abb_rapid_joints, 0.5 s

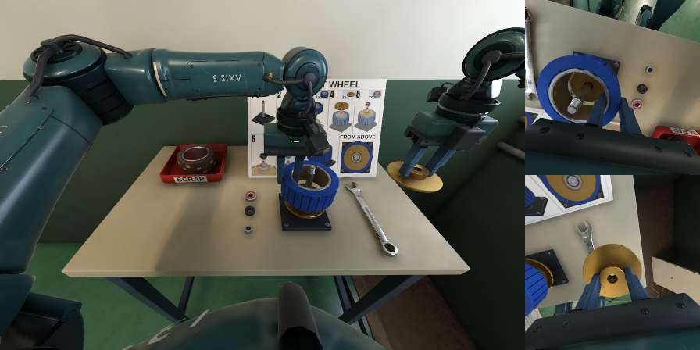R joints 129 51 -119 97 -67 90 32, 460 -282 144, 0 0 -100, 14 -99 0, 42. L joints 110 14 -94 92 -71 91 -94, 419 -3 123, -1 1 -100, -14 99 1, 23. Torso joints 245. Base. Head 8 40. Camera 114 12 383, 76 11 -64, 14 -99 0
T_ROB_R: MoveAbsJ [129.2,51.2,-119.2,97.2,-66.6,90.1,31.8], vmax, fine, tool0;
T_ROB_R: g_MoveTo 41.6;
T_ROB_L: MoveAbsJ [109.6,14.1,-93.5,92.4,-70.5,91.1,-94.1], vmax, fine, tool0;
T_ROB_L: g_MoveTo 23.3;
Set_torso [245.3];
Set_base [0.0,0.0,0.0];
Set_head [8.1,40.0];

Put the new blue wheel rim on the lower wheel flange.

T_ROB_R: MoveAbsJ [129.3,51.2,-119.2,97.3,-66.6,90.2,31.9], vmax, fine, tool0;
T_ROB_R: g_MoveTo 31.6;
T_ROB_L: MoveAbsJ [108.3,14.6,-94.2,93.6,-71.9,89.5,-93.6], vmax, fine, tool0;
T_ROB_L: g_MoveTo 0.3;
Set_base [0.0,-0.1,0.0];
